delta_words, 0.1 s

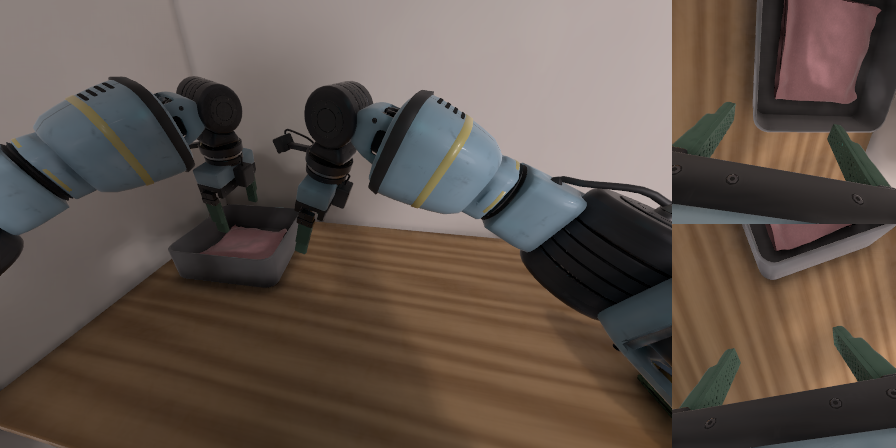R -44 218 367, -24 94 24, 28 -17 94, 100. L -211 218 436, -8 97 21, 27 -18 95, 100. Base. Head 0 30. Camera 1182, 0 50 87, 100 0 0

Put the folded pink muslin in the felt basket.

R near 1 tipaway 0 L right 0 tipaway 0 B452477458
